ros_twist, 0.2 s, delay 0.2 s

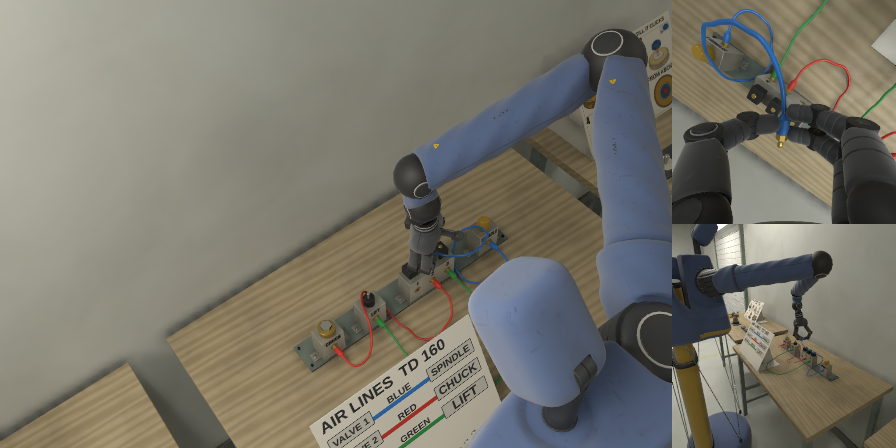R 654 -323 206, 12 -20 -97, -47 85 -23, 6, tips 0 -16 158, 15 12 160, -15 14 161. Base. Camera -131 388 1675, 54 -31 -78, -60 -80 -9

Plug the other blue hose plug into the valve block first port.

twist: {linear: {x: -0.098, y: -0.062, z: -0.138}, angular: {x: -0.14, y: -0.05, z: -0.66}}
gripper: {position: 0.000}
thumb: {thumb_x: 0.000, thumb_y: 0.000, thumb_z: 0.000}
index: {index_x: 0.000, index_y: 0.000, index_z: 0.000}
middle: {middle_x: 0.000, middle_y: 0.000, middle_z: 0.000}
cmd_vel: {linear: {x: 0.000, y: 0.000}, angular: {z: 0.00}}
